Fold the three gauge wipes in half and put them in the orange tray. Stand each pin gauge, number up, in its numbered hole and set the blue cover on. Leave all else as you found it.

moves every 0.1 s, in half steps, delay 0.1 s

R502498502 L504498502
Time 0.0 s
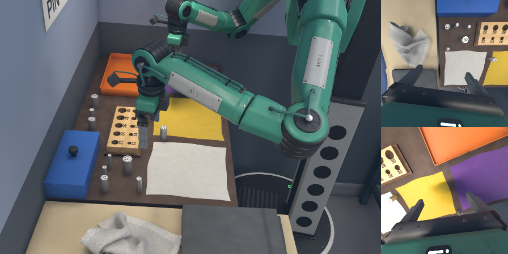C536 R502683598500600501519499598110e564664658 L489665465500600500518500598111e573625427

B499505500
B497517500
L502498496 B494532500
B492542501
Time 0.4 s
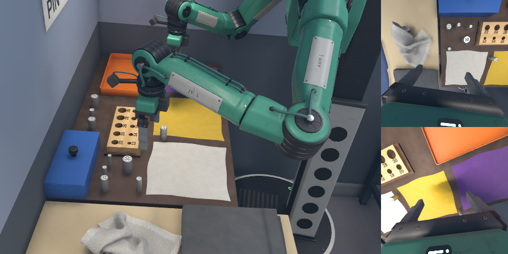C536 R502683595500600500519500598110e564664655 L489664461500600499518501598111e573625424

B492546501
B493542501
B495530500
B498514500
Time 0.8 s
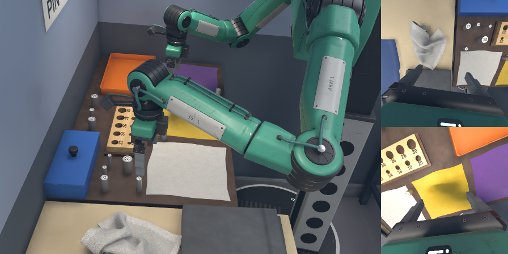C536 R502683572500600502518498598110e563664634 L489666438500600500518500598111e573625402

hold
hold
hold
hold
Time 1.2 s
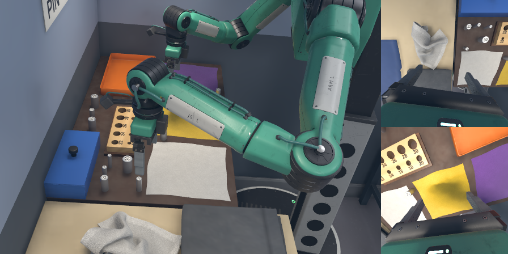C536 R502683574500600500519500598110e564664634 L489664441500600499518501598111e573626402

hold
hold
hold
hold
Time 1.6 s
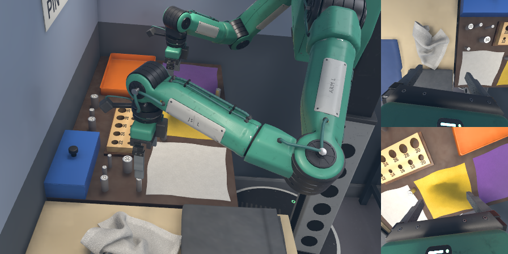C536 R502683572500600501518499598110e563664633 L489665439500600500518500598111e573625401

hold
R504498496500502500500 L504498502500502500500e496492498
R505498490500504500497e494498495 L508498505500504500497e499484494
R507498487500508500500e493496493 L511498509500508500500e501488494
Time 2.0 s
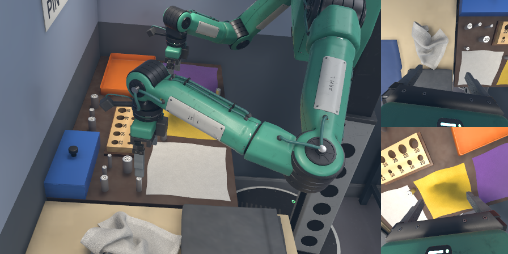C536 R502683572500600501519499598110e563664633 L489665439500600500519500598111e573625401

R508498481500512500497e493498489 L514498516500512500495
R511500471500518500500e492500481 L518500522500518500500
R514500463500522500495e492500477 L522500524500522500494
R517500455500526500500e493502471 L527504529500526500500
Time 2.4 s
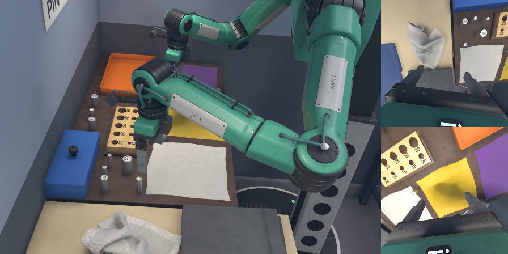C536 R504684566501600501532499595099e562664629 L493665443500600500531500595098e574622400

R519500452500530500494e496502465 L529506533500530500495
R519504448500534500500e498504462 L531512535500534500500
R519506448498536502494e500506458 L531514535500536502494
R519508448498536502500e505508456 L531518535500536500500
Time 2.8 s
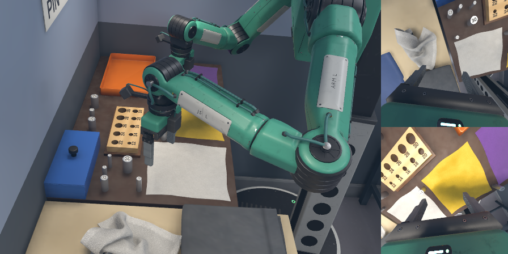C536 R508685554500600501554499584087e562665621 L499668450500600499554501584087e576622399

R519508450500536500494e507508454 L531520533502536500494
R517508451500536500500e502502462 L529522531502536500500
R519510454500536500494e497498472 L529526531500536500494
R518512458498536500500e494496477 L527530533500536500500
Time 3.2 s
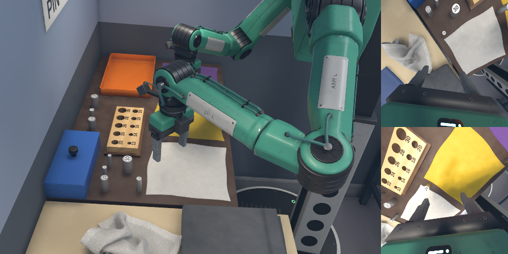C536 R511687543500600501575499566075e562666613 L505674457500600500574500567075e577622399

R516516459498536500494e494498479 L525532531500536500494
R516516461500536500500e494496479 L525534529500536500500
R516518463500534500494e496496479 L523536527500536500494
R514518465498534502500e507502475 L523540527500536500500
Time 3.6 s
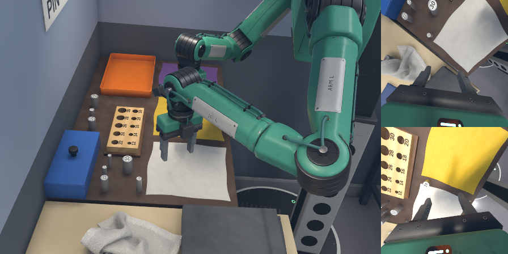C536 R514691535501600501590499544063e561665609 L509682463500600500590500544063e577625400

R513522467498536502495e518510466 L521542526500536500495
R515522469500536500500e522514462 L522544524502536500500
R515524471500536500494e524512464 L522546522502536502494
R513526473500536500500e523510468 L520548522500536502500
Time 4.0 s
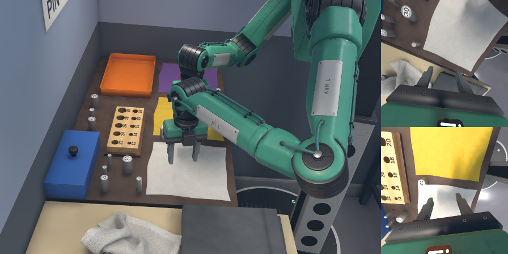C536 R517696528500600500598500518052e566668602 L514692468500600500598500518052e578629402

R513530475500534502500e514504479 L518548522500534500500
R512536479500526502500e501500494 L516554520500524500500
R510544483498514500500e492496503 L514560518500514500500
R507556487498506500500e498500502 L512564515
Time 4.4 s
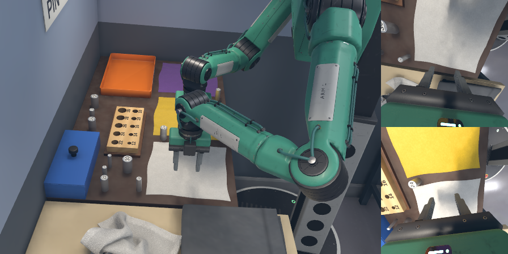C536 R519705523500600500600500499052e567668600 L517704472500600500600500499052e579635405

R507562491 L511564511
R507556493 L509558509
R507544495 L508546505
R504530496e498498500 L506530505
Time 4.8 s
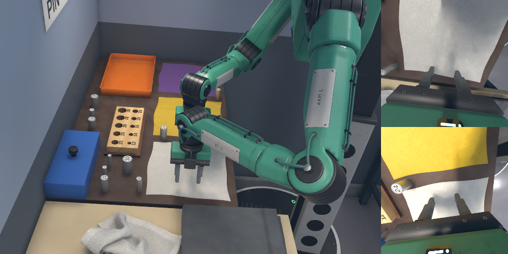C536 R519716521500600500600500498052e569669599 L518716474500600500600500499052e581640408

R504518498e489494505 L504516504
L502506504
hold
hold
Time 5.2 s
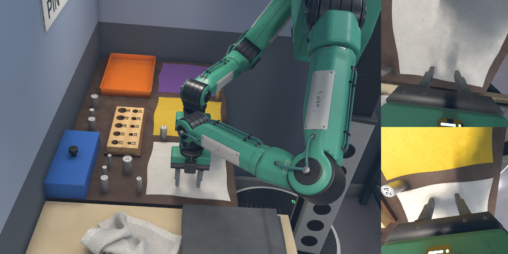C536 R520720520500600500600500498052e569669600 L519719474500600500600500499052e582642410

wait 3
L504496500
R504496502
hold
L504498502
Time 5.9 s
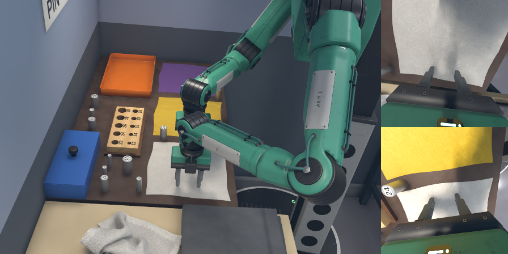C536 R520719520500600500600500498052e569669600 L519719474500600500600500499052e582642409

hold
L502498502
R502502500 L502500502
R502508500 L502506502
R502512502 L502512502
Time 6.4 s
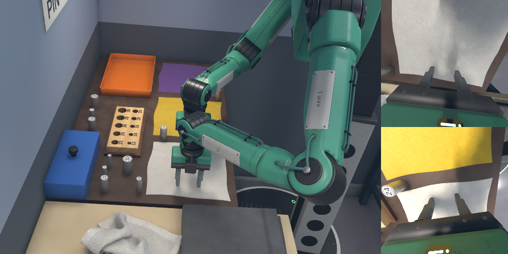C536 R520720520500600500600500498052e569669600 L519719474500600500600500499052e582642410

R502512502 L502512500
R502510502 L502508500
R502508500 L502506502
R502504500 L502504502
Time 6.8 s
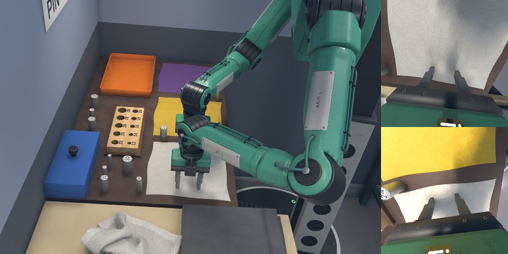C536 R520722520500600500600500498052e569669600 L519722474500600500600500499052e582643410

R502506502500500500497 L502502500
L500504500
R502504502 L500504500500500500497
L502506500500500500496
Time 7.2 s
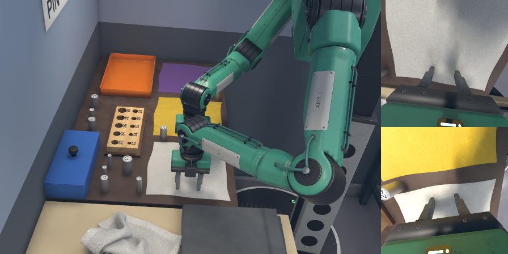C536 R520722520500600500600500498049e569669599 L519723474500600500600500499052e582644411

L502504500500500500509
hold
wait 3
R502504502500500500497 L502504500500500500497
R502504502500500500497
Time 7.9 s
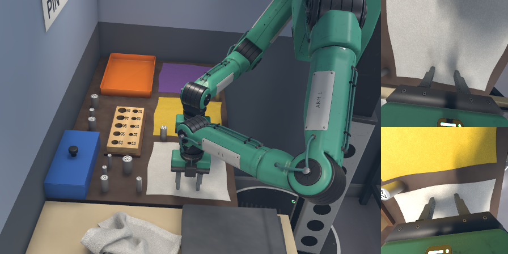C536 R520722520500600500600500498049e569669599 L519723474500600500600500499050e582644411

R502504502500500500497
L502502500500500500497
R502504502500500500497 L502502500500500500495
L502504500
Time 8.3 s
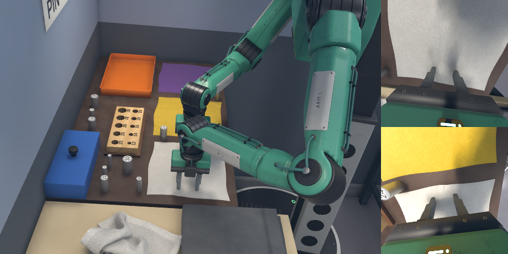C536 R520722520500600500600500499042e569669599 L519723474500600500600500499043e582644411

R502504502500500500497 L502504500500500500497
hold
R502504502500500500497 L502502500500500500497
hold
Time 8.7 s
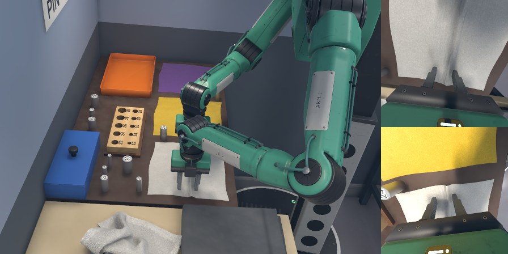C536 R520722520500600500600500499037e569669599 L519723474500600500600500499038e582643410

L504504500500500500497
hold
R502506502500500500495 L502504500500500500497
hold
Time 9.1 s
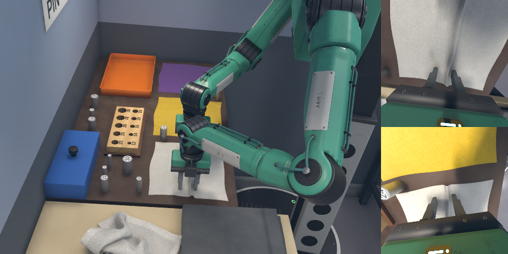C536 R520722520500600500600500499037e569669599 L519723474500600500600500499035e582643410

R502504502
hold
R502504502498500500495 L502502500500500500495
hold
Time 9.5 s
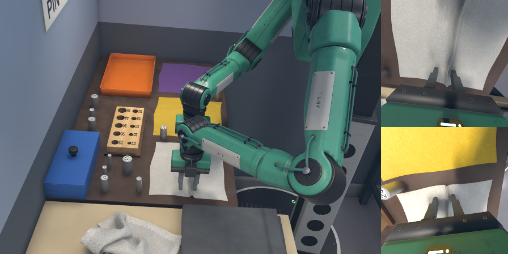C536 R520722520500600500600500499028e569669599 L519723474500600500600500499028e582643410

hold
L502504500
R504506502500500500495 L502504500500500500495
hold
R504504502
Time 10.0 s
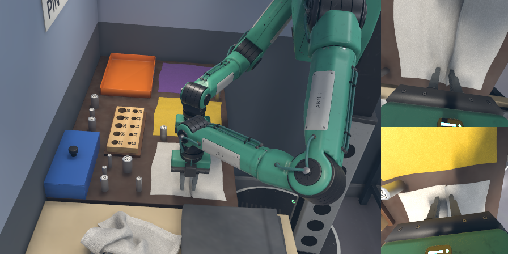C536 R520722520500600500600500499023e569669599 L519723474500600500600500499024e582643410

hold
R502504502500500500495 L504504500500500500495
hold
R502506502
hold
R502504502500500500495 L502502500500500500495
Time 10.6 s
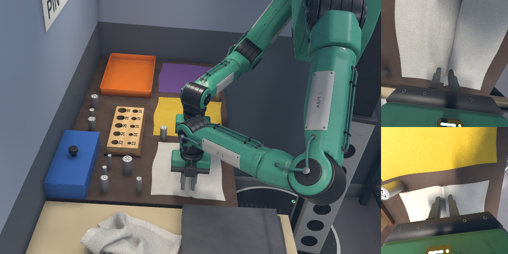C536 R520722520500600500600500499019e569669599 L519723474500600500600500499019e582643410

hold
L502504502
hold
R502504502500500500496 L502504500500500500496
hold
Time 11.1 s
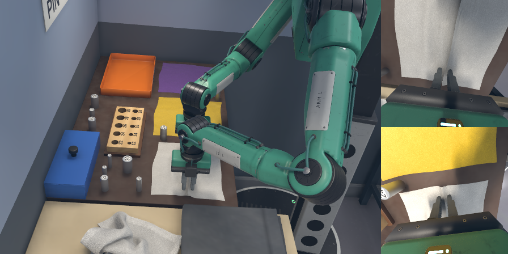C536 R520722520500600500600500499014e569669599 L519723474500600500600500499015e582643410

R502506502500502500497 L500502500500500500497
hold
R502504504500500500497 L498504500500500500497
hold
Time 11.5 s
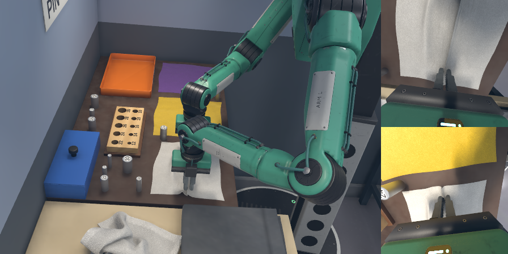C536 R520722520500600500600500498002e569669599 L520723474500600500600500499003e582643410

R502506504
L498502500
hold
hold
L498504500
R502504504
hold
R502506504 L498502500
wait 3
L500504500
R502504504
hold
R502506504 L500502500
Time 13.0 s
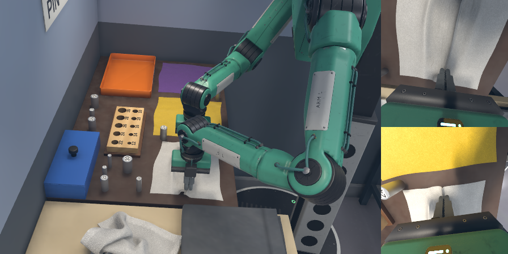C536 R520722520500600500600500499002e569669599 L519723474500600500600500499003e582643410

hold
hold
L500504500
R502504504
hold
hold
R502506504 L500502500
hold
hold
L500504500
hold
R502504504
hold
R502506504 L500502500
hold
hold
L500504500
R502504504
hold
hold
R502506504 L500502500
hold
hold
L500504500
hold
R502504504
hold
R502506504
L500502500
hold
hold
L500504500
R502504504
hold
hold
R502506504 L500502500
hold
hold
L500504500
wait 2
R502502504 L500502500
R502498504 L500498500
R502492504 L500490500
R502482504 L500480500
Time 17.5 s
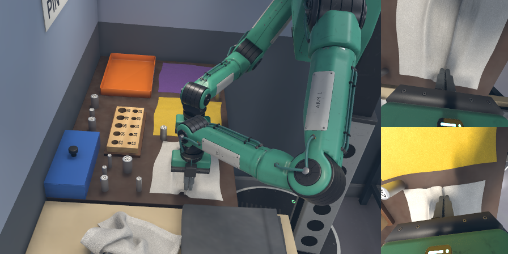C536 R520722520500600500600500499002e570669599 L519722474500600500600500499002e582643410

R502472502 L502470500
R504466502 L504466500
R502462502 L504462500
R502460504 L502460502
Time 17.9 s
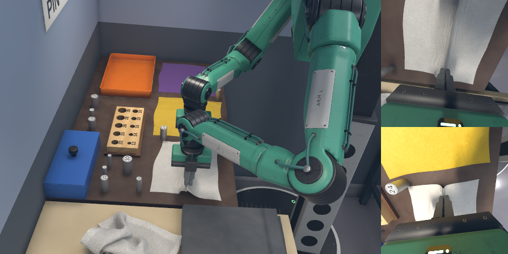C536 R520715520500600500600500499002e569669599 L519716474500600500600500499002e581640408

R502458502 L502458500
R502458502e484490498 L502458500498500502500
R500458502 L502458500
R500460504502500502500 L500460500500500502500
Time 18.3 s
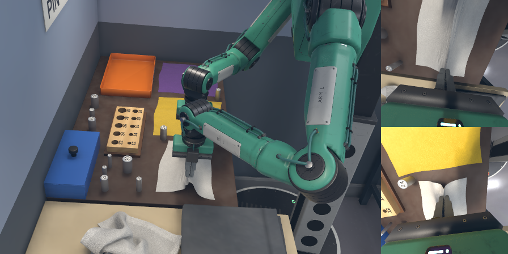C536 R520707520500600500600500499002e567668600 L519708474499600500600501499002e580637406

R500460502502502504500 L500458502499502506500
R498460502501500506500 L498458500499500508500
R498458502499500508500 L498458500499500508500
R498458504499500508500 L498458502499500506500
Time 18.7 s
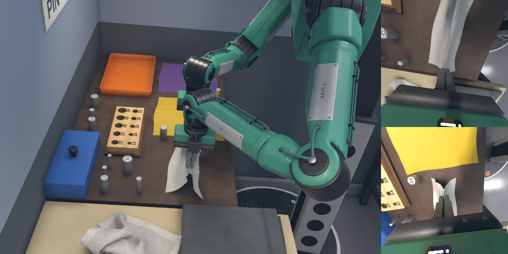C536 R519699520496600500600504498002e566667599 L518699474495600500600505499002e579632404

R496460504501500508500 L496458502499500508500
R494460501501500508500e482488498 L496460502499500508500
R496460502501500508500e482488498 L496462500499500506500
R496464502501500506500e484490498 L496464500499500506500
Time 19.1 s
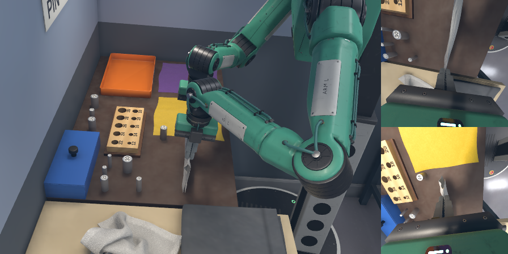C536 R518689520489599500599511498002e562665599 L517690474489599500599511498002e579627401

R496470502500500504500 L496470500499500506500
R498476502500500504500 L498478500500500504500
R500484504 L500484502500500504500
R502490502 L500488502
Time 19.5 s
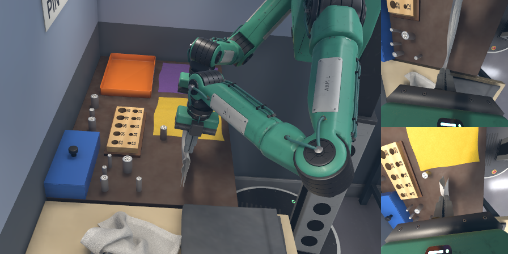C536 R517684520487599500599513498002e561664599 L516685474486599500599514498002e578624399

R502494502
R502498502500500502500
hold
hold
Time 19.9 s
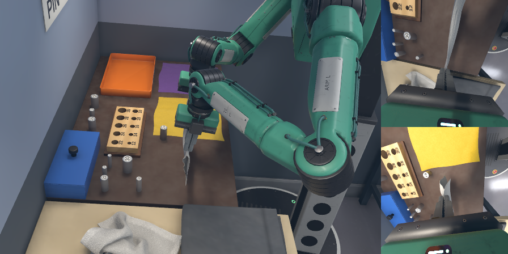C536 R516684520486599500599514498002e561664599 L516684474486599500599514498002e578624399

hold
R502498502
hold
hold
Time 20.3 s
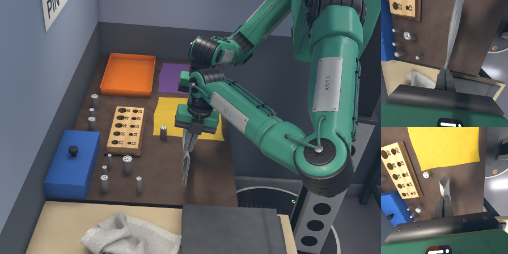C536 R516684520486599500599514498002e561664599 L516684474486599500599514498002e578624399

hold
hold
hold
hold
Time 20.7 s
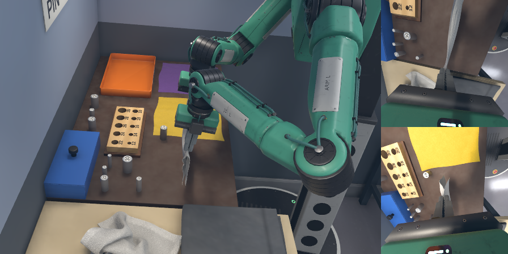C536 R516684520486599500599514498002e561664599 L516684474486599500599514498002e578624399

hold
hold
hold
hold
hold
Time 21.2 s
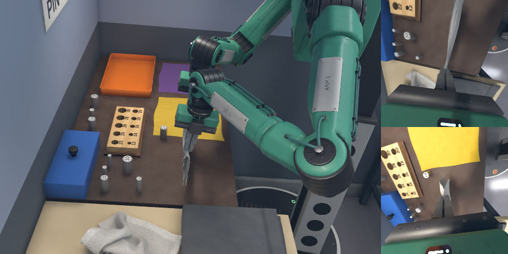C536 R516684520486599500599514498002e561664599 L516684474486599500599514498002e578624399

hold
R501496506 L502496504
R501494510 L501494508
R498492516502500502500 L499490514500500502500
R496488524502500504500 L496486522500500504500
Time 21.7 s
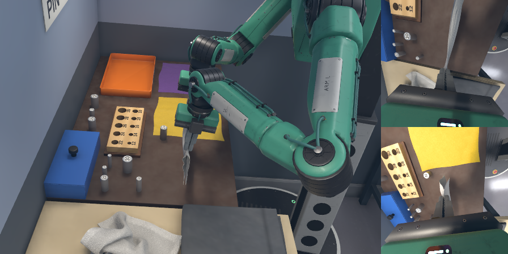C536 R516683521486599500599514498002e560664600 L515684475485599500599514498002e577625400

R493482531 L495484530500500504500
R490478539500500504500 L492480537500500504500
R485476547501500506500 L489476545499500506500e476552538
R485474553501498508500 L487472553499498508500
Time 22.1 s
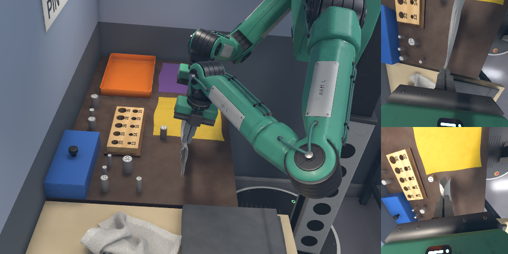C536 R514680528483599500599517498002e559664606 L513680482483598500598517498002e573634406

R482470560501498508500e487492549 L484470561499498508500
R479470568501500508500e486490555 L481470566499498508500
R476474572501500508500e492490559 L479474570499498510500
R476480574501498508500e498492562 L478480572499500510500
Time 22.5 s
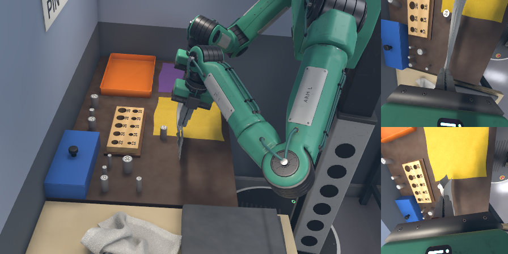C536 R509674541477597500597523499002e558662618 L509674495477597500597523500002e563646419

R476488576501498508500e501494564 L478488574499500508500
R476494576501500508500e505494565 L476494576499500506500
R474496578e510494563 L476496576499500506500e439516564
R474498578500500504500e512492562 L476496576e438504558
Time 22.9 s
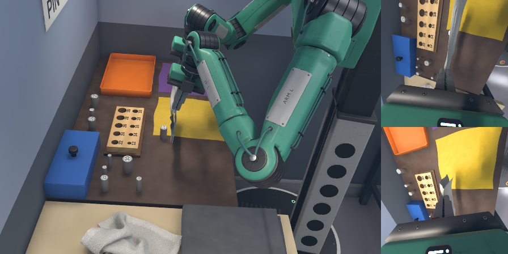C536 R504672555472596500596528500002e558661628 L504673509472596500596528500002e555653431

R476500578502500504500e514492564 L476498578502500504500e445512567
R476500580501500506500e514490564 L476498578502500504500
R474496580e516488562 L476498578499500506500
R474498580500500504500e518486558 L474498580
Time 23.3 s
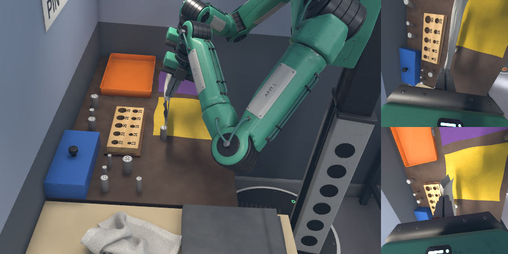C536 R498672572469595500595531501002e561660642 L499672526469595500595531500002e543656445

R474498580500502504500e520486558 L474500580502500504500
R474500580501500506500 L474500578502500504500
R472498578501500506500 L472498578499500506500
R470498577 L472498578
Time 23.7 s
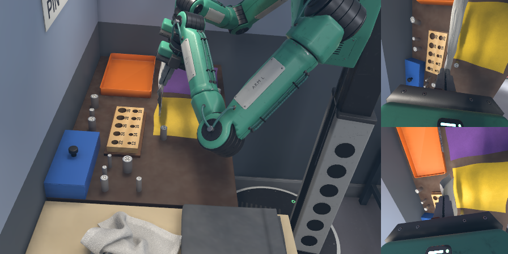C536 R491671591465594500594535501002e567656657 L492672545466594500594534500002e534657466

R470498577500500504500 L470498575502500504500
R468498575501500506500e515480546 L468498573502500504500
R468498573e514480542 L466500573501500506500
R502496502500500500500 L516498478500500500500
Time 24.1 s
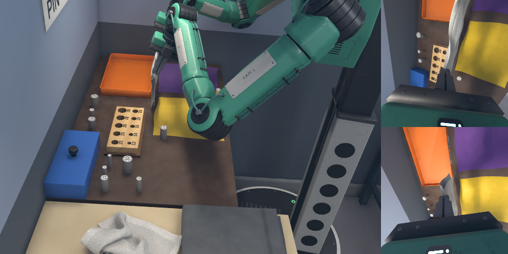C536 R487671601464593500593536501002e569654662 L484672561463593499593537500002e528655481

hold
R500498500
R500500502
hold
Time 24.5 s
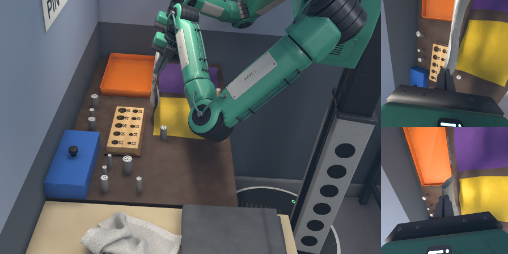C536 R487671601464593500593536500002e569654662 L487672556463593499593537500002e530657475

R502498500500500502500e505510490
Re514534463 L502498498
R502498498e520552438
Re524554424
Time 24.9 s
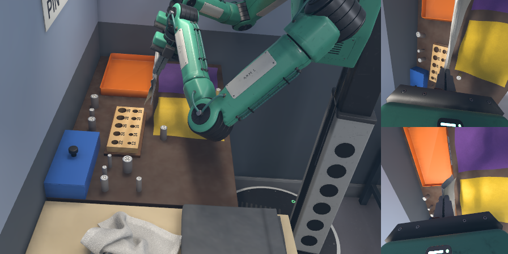C536 R487671602464593499593536500002e572661655 L487672557464593499593536500002e530657475

Re522550420
R502498500e521544416
R502498500e519540413
Re517532413
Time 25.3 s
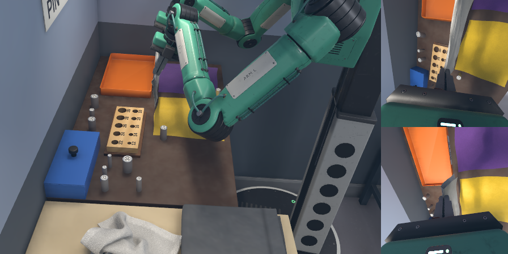C536 R487671602464593499593536501002e577670637 L487672556464593499593536500002e530656474

R502498500e510520441
Re502506476
hold
hold
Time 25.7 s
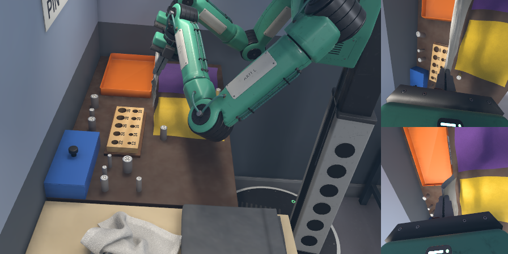C536 R487671601464593499593536501002e578673629 L487672556464593499593536500002e530656474

hold
R500498502 L502498502
R497498506 L499498506
R495498514 L495498512
